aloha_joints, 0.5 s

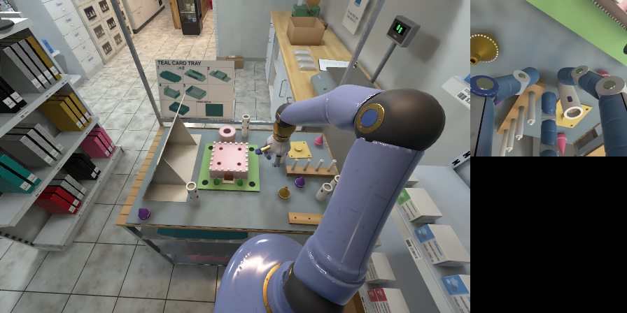R joints 28 28 36 110 -24 43 21, 518 7 148, 12 0 -99, 99 0 12, 24, tips 0 -21 147, 17 10 146, -17 11 146. Torso joints 588. Base. Camera 17 154 758, 64 2 -77, 3 -100 0
[0.484, 0.482, 0.621, 1.912, -0.415, 0.751, 0.360, 0.17, 0.000, -0.021, 0.147, 0.017, 0.010, 0.146, -0.017, 0.011, 0.146, 0.588, 0.000, 0.000, 0.000]

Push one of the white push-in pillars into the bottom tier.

[0.598, 0.620, 0.574, 1.630, -0.389, 0.997, 0.112, 0.19, 0.000, -0.021, 0.147, 0.018, 0.010, 0.147, -0.018, 0.011, 0.147, 0.588, 0.000, 0.000, 0.000]
